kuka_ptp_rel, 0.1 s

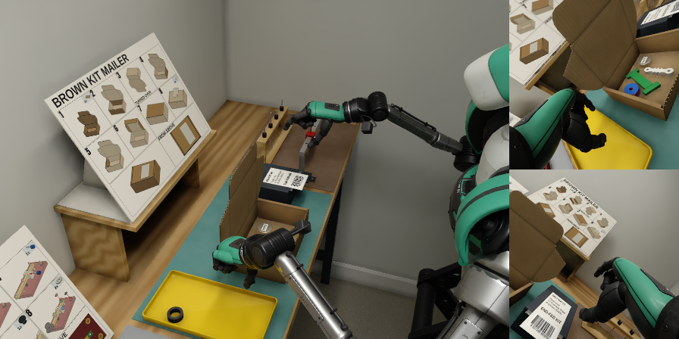R joints 4 41 2 130 32 -50 15, 520 -237 206, 57 13 -81, 79 20 58, 47, tips 15 4 125, 15 89 125, 6 44 74, -10 40 66, -22 39 60. L joints 23 41 -20 111 46 -67 3, 517 193 86, 10 -6 -99, -88 46 -12, 32, tips 15 -14 124, 15 -79 125, 6 -44 75, -10 -40 66, -21 -39 60. Torso joints 304. Base. Camera 205 873 871, 31 -77 -56, -93 -38 1

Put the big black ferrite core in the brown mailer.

R: GRIP(47.1)
L: PTP_REL {A1 0.20, A2 -0.56, A3 0.61, A4 -1.85, A5 -1.56, A6 0.38, A7 2.27}
L: GRIP(32.5)
